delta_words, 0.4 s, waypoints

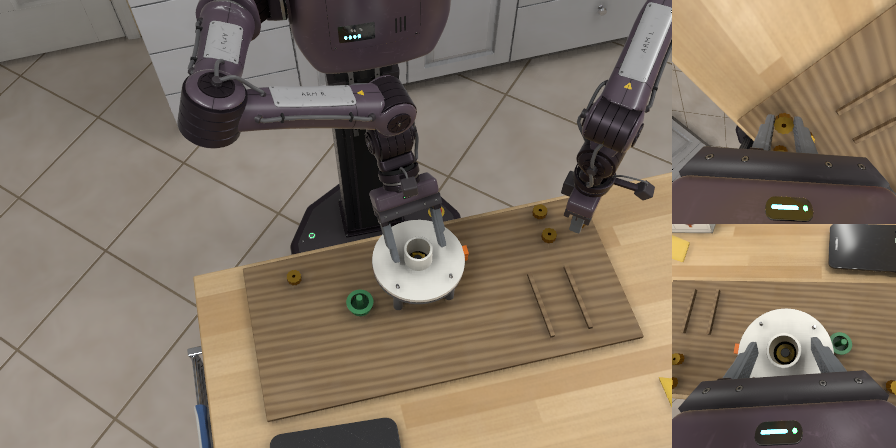R 42 1236 710, 20 80 -57, -95 0 -32, 76. L 351 1318 803, -1 100 0, -49 0 -87, 27. Base. Camera 1366, -7 85 52, 100 8 0

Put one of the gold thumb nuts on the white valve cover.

R left 15 up 91 away 2 tipaway 5 ccw 6 tipleft 2 close 36 L left 14 up 91 near 2 ccw 15 close 26 B500500500
